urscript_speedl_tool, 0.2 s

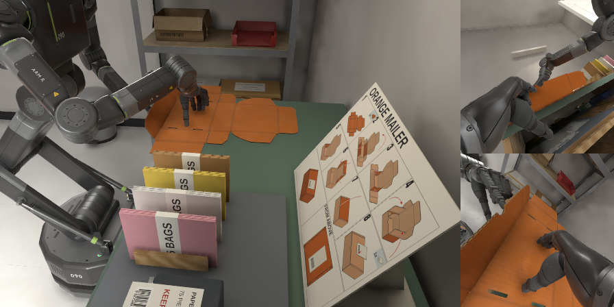R -129 535 1018, 2 100 2, 19 -2 98, 95, tips 15 -9 124, 21 101 125, 3 102 125, -12 102 122, -28 101 104. L -261 549 1101, 69 29 -66, -22 96 19, 64, tips 15 9 124, 15 -97 126, 6 -44 75, -10 -40 66, -22 -39 59. Base. Camera 1370, 0 56 83, 100 -1 0

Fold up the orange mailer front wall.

speedl(in_tool([0.000, 0.000, 0.000, 0.00, 0.00, 0.00]), a=5) # right
rq_move(13) # right
set_thumb([0.000, 0.000, 0.000]) # right
set_index([0.000, 0.000, 0.000]) # right
set_middle([0.000, 0.000, 0.000]) # right
set_ring([0.000, 0.000, 0.000]) # right
set_little([0.000, 0.000, 0.000]) # right
speedl(in_tool([-0.052, -0.064, 0.017, -0.77, 0.01, -0.03]), a=5) # left
rq_move(72) # left
set_thumb([0.000, 0.000, 0.000]) # left
set_index([-0.001, -0.008, -0.002]) # left
set_middle([0.000, 0.000, 0.000]) # left
set_ring([0.000, 0.000, 0.000]) # left
set_little([0.000, 0.000, 0.000]) # left
set_base([0.000, 0.000, 0.00])
